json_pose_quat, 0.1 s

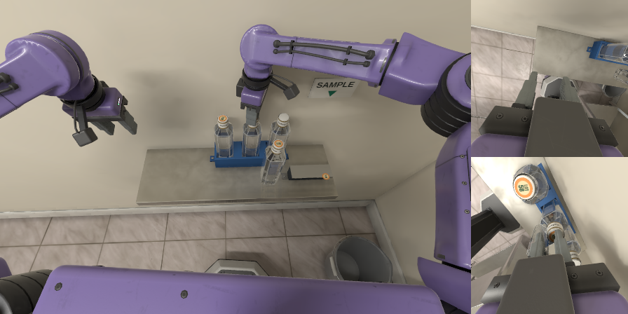R 536 -25 242, 0 0 -100, 97 -26 0, 21. L 433 294 302, 21 2 -98, 8 -100 0, 44. Base. Head 3 59. Camera 118 4 705, 52 3 -85, 5 -100 0
{"right": {"position": [0.536, -0.025, 0.242], "rotation": [0.000, -0.794, -0.608, -0.003], "gripper": 0.021}, "left": {"position": [0.433, 0.294, 0.302], "rotation": [0.004, -0.993, -0.042, -0.107], "gripper": 0.044}, "base": [0.000, 0.000, 0.000], "head": [0.051, 1.021]}

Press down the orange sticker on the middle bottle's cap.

{"right": {"position": [0.528, -0.037, 0.273], "rotation": [0.002, -0.794, -0.608, -0.001]}, "head": [0.049, 1.021]}
